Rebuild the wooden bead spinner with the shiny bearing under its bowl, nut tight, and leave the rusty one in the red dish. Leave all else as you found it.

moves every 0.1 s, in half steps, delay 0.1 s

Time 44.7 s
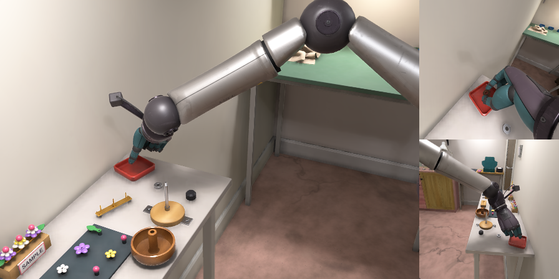C530 R456647485453588508517500598008t515530624i516560626m507545563r490542556l478542551e554559453

R503530496
R503538496
R501532497
R502518499
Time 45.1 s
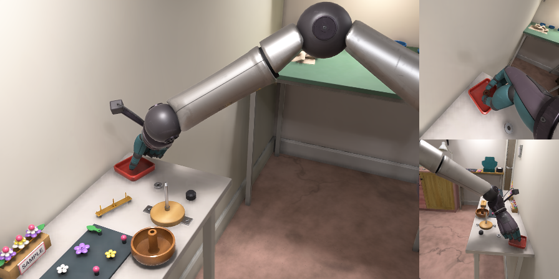C530 R456651484453588508517500598008t515530624i516560626m507545563r490542556l478542551e553561453

hold
hold
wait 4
R502496499
hold
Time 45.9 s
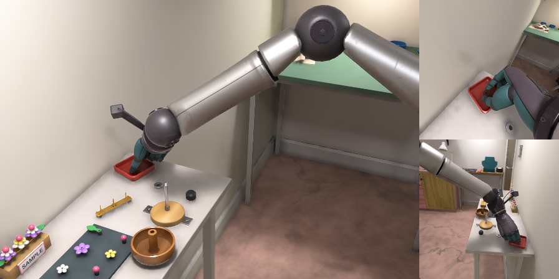C530 R456654484453588508517500598008t515530624i516560626m507545563r490542556l478542551e552563453

hold
hold
Rt501509497i501492497r500501500
Rt500503499i500497499
Rt500499500i500501500r500499500
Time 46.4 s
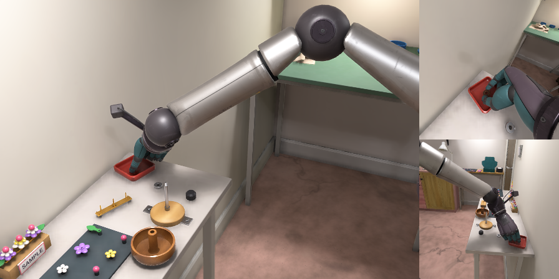C530 R456654484453588508517500598008t515529624i516560626m507545563r490543556l478542551e552562453

Rt500497500i500503500r500499500
Rt500495500i499505500
Rt500495500i499508500m500498503r500499504l501498502
Rt500499500i499505500m500498505l500499503
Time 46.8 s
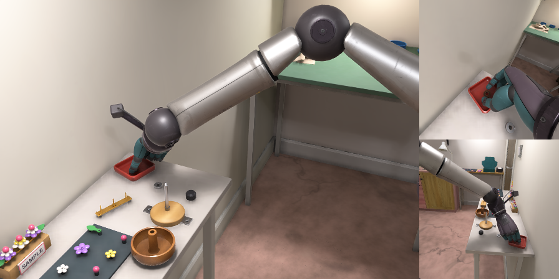C530 R456654484453588508517500598014t515525624i515564626m507545563r490542556l478542551e552562453

Ri500502500m499499508r500499507l500499504
Rl500499503
Rt500501500m500500504r500500504l500500502
R502496499m500500502l501498503
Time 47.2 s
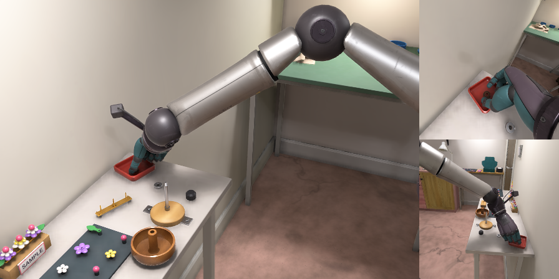C530 R456654484453588508517500598016t515525624i515568626m506543571r491540564l478540556e552562453

R502484499m500500502r500500502l501499503
R502468499
R503458501m500501502l500500502
R503460501l500500501
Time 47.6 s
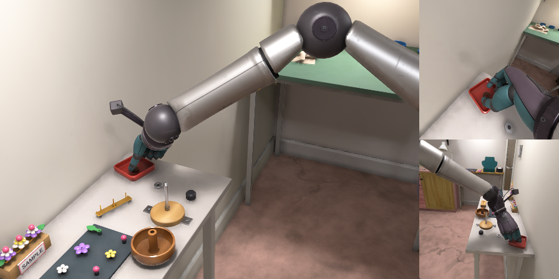C530 R456651484453588508517500598015t515526624i515568626m506543573r491540566l479539559e553561453

R503472501
hold
hold
hold
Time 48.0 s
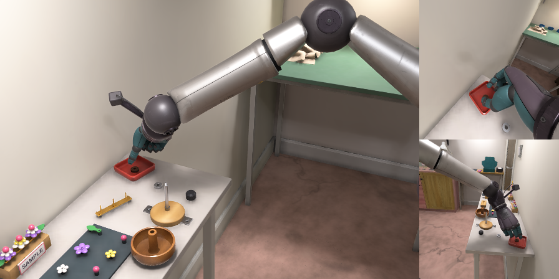C530 R456646484453588508517500598015t515526624i515568626m506544574r491540566l479539559e554558453

hold
Rt500496501i500505501
Rt500485502i500518501
Rt500472501i500529500
Rt500469498i500530497
Rt500477496
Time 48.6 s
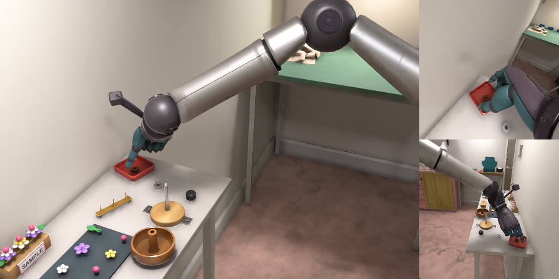C530 R456646484453588508517500598049t515505627i515593627m506544574r491540566l479539559e554558453

hold
hold
Ri500501500
hold
Rt500506502i500497501
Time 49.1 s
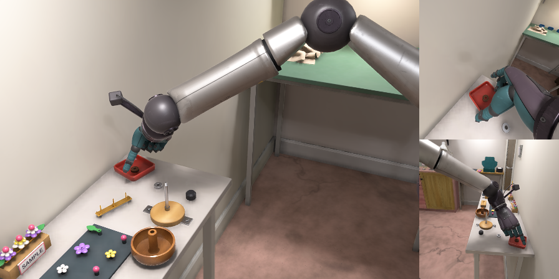C530 R456646484453588508517500598071t515488623i515605624m506544574r491540566l479539559e554558453

Rt500516501i500488501
Rt500517498i500488501
Rt500512496i500489497
Rt501509490i500490488
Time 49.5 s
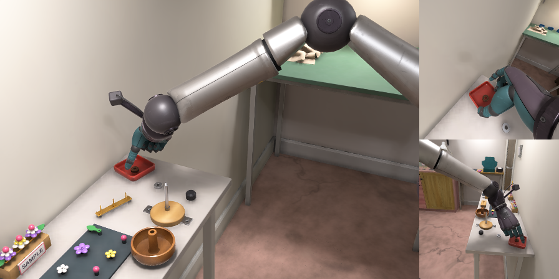C530 R456646484453588508517500598048t515504623i515592626m506544574r491540566l479539559e554558453

Rt501510485i501488482
Rt501511487i501490486
Rt501511492i502490493
Rt500501499i500500501
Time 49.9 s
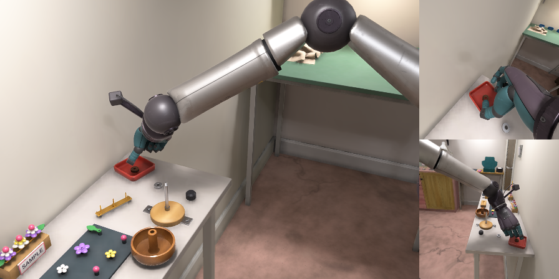C530 R456646484453588508517500598028t516517608i516577608m506544574r491540566l479539559e554558453

Rt500502499i500498500
Rt500500499i500498499
Rt500503499i501495498m500500498r500500498l500500499
Ri500499500m499500500r499500500l501500500
Ri500498500m500500499
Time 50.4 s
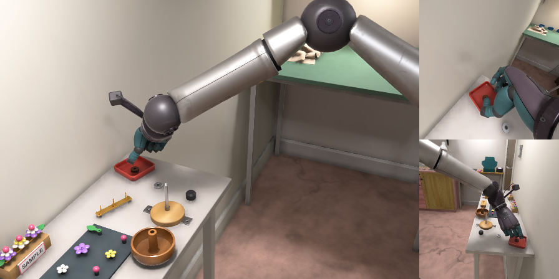C530 R456646484453588508517500598022t516520606i517572607m506544574r491540566l479539559e554558453

Rt500499500m500500501r500500501l500500501
Rt500499500i500498500
Rt500502500i500500501
Ri500499500l500500499
R502496499i500501500l501500500
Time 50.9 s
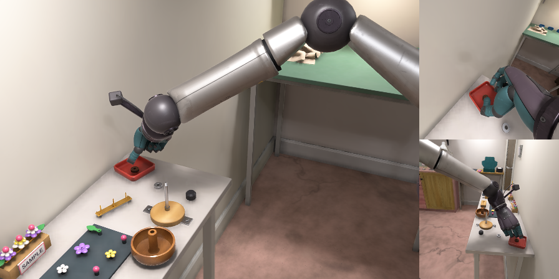C530 R456646484453588508517500598020t516521606i517570608m506544574r490540566l479539560e554558453

R512490489
R525482475500502500500
R545482453500504500500
R561490432
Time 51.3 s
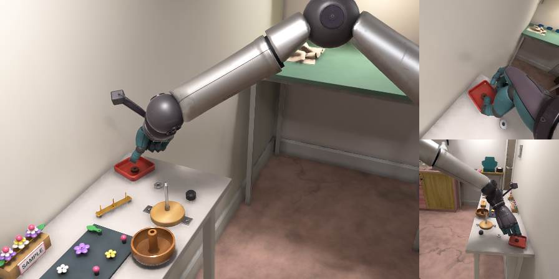C530 R458645482453588508518500598019t516524606i517571608m506544574r490540566l479539560e555556453

R565516428500504500500i500499500
R558544436501504497500
R540560457
R521560477
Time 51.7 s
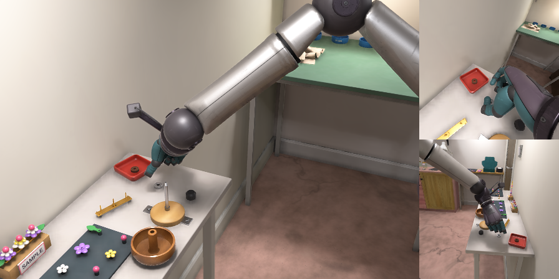C530 R468648470454588510520500598018t516524606i517570608m506544574r490540566l479539560e558549448

R510540492
hold
R503504501
hold
